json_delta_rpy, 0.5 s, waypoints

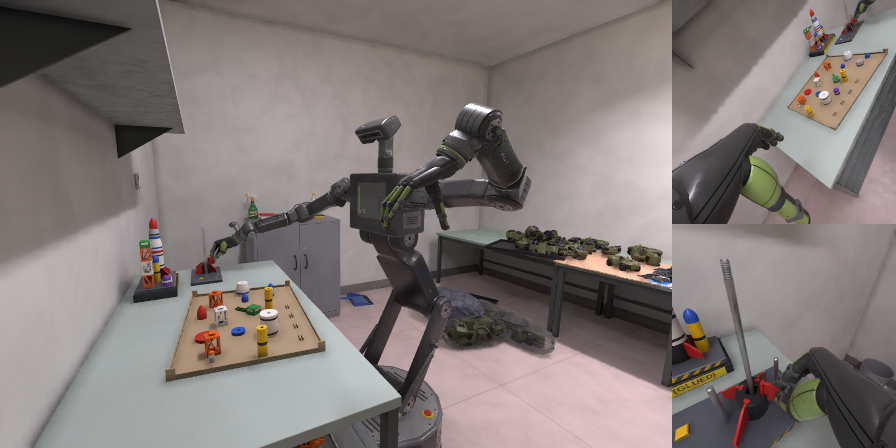R 558 -628 68, 58 16 -80, 42 -90 13, 0, tips 15 41 123, 23 52 126, 6 53 125, -10 43 56, -22 42 51. L 442 500 365, 1 -1 -100, -76 65 -1, 96, tips 15 12 123, 21 -106 124, 4 -106 125, -13 -107 122, -28 -104 102. Base. Camera 942 899 459, -59 -79 -15, -80 60 0

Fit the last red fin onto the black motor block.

{"right": {"position": {"x": -0.1, "y": 0.0, "z": -22.2}, "rotation": {"roll": -0.4, "pitch": 0.6, "yaw": -0.2}, "thumb": {"thumb_x": 6.2, "thumb_y": 41.1, "thumb_z": -26.1}, "index": {"index_x": -7.4, "index_y": -29.0, "index_z": -17.1}, "middle": {"middle_x": -2.0, "middle_y": -22.6, "middle_z": -16.2}, "ring": {"ring_x": -0.4, "ring_y": -0.5, "ring_z": -0.2}, "little": {"little_x": 0.9, "little_y": -1.4, "little_z": 1.1}}, "left": {"position": {"x": 0.0, "y": -0.2, "z": 0.0}}}
